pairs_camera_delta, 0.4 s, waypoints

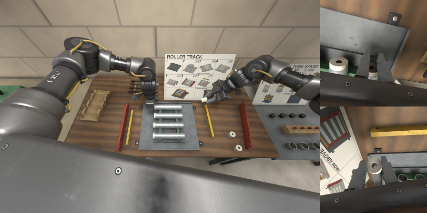R 292 -47 693, -40 41 82, 9 91 -41, 30. L -55 5 722, 0 54 84, 1 -84 54, 16. Base. Head 10 57. Camera 660, 0 -54 -84

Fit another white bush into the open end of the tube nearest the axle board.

R: position x=-89 y=+41 z=+15 rotation rx=-8.0 ry=-14.0 rz=+13.7 grip=-30 | L: position x=+0 y=+0 z=+0 | base forward=+0 left=+0 turn_left=+0.0
